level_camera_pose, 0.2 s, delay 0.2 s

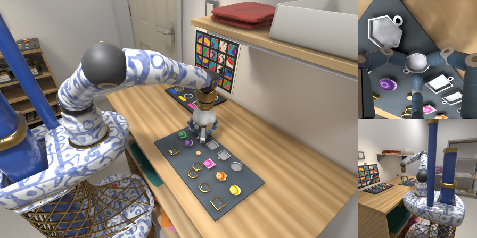R 86 541 560, 0 100 0, 80 0 -60, 32, tips 0 -25 132, 21 11 132, -20 11 132. Base. Camera 556, -1 63 78, 100 2 0
R522635390500600500580500440032t500500500i500500500m500500500 B500500500

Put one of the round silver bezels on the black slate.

R520627396500600500589500455017t500504498i493497497m507497497
